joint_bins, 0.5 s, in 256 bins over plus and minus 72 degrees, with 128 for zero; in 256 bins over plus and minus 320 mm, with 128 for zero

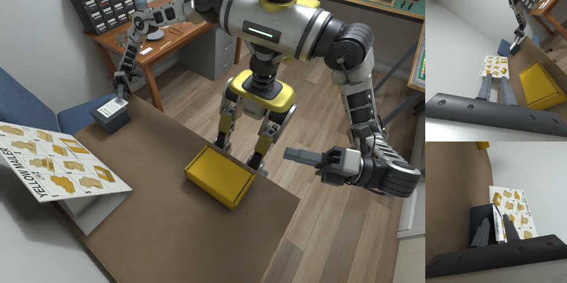R joints 43 69 -121 43 -127 -92 -57, 362 -501 77, 71 69 -9, 6 6 100, 30. L joints -6 37 27 118 120 -83 53, 352 234 305, 27 -96 -11, -35 1 -94, 20. Torso joints 469. Base. Camera 645 219 691, -46 -33 -83, -59 81 1

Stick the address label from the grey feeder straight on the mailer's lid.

128 128 128 127 128 128 128 0 128 128 128 128 128 128 128 45 128 128 128 128
